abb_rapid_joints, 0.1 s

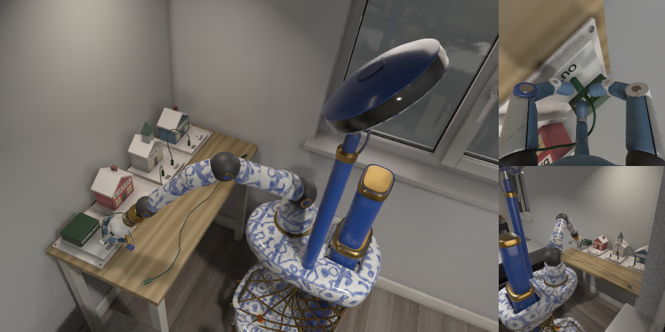R joints -42 54 -8 80 4 5 4, 644 422 65, 57 35 -74, 63 40 67, 24, tips 0 -21 133, 17 10 132, -17 10 132. Torso joints 515. Base. Camera -133 962 1277, 29 -67 -68, -88 -47 9
MoveAbsJ [-42.2,53.8,-7.8,79.6,3.6,5.1,4.3], vmax, fine, tool0;
g_MoveTo 24.1;
Set_thumb [0.0,-20.9,133.4];
Set_index [16.9,9.6,131.9];
Set_middle [-17.2,9.7,131.9];
Set_torso [514.7];
Set_base [0.0,0.0,0.0];

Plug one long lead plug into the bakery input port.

MoveAbsJ [-42.9,50.1,-8.2,84.0,3.6,4.4,4.4], vmax, fine, tool0;
g_MoveTo 30.9;
Set_thumb [0.0,-23.3,133.0];
Set_index [20.7,11.5,132.2];
Set_middle [-20.7,12.5,132.2];
Set_base [0.1,-0.1,0.0];
